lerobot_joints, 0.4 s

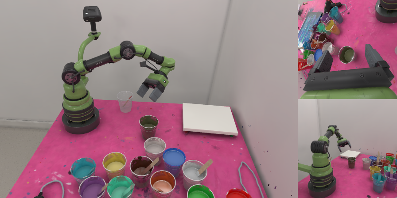R joints -14 63 56 -85 137 -64, 325 -14 194, -52 -66 -55, -60 74 -32, 90. Camera 371 -792 728, -4 81 -58, 100 6 2
{"j1.pos": -13.9, "j2.pos": 63.5, "j3.pos": 56.2, "j4.pos": -84.6, "j5.pos": 137.4, "j6.pos": -63.7, "grip.pos": 96}

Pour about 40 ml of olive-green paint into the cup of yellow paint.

{"j1.pos": -14.3, "j2.pos": 71.8, "j3.pos": 48.1, "j4.pos": -103.4, "j5.pos": 145.2, "j6.pos": -89.5, "grip.pos": 100}
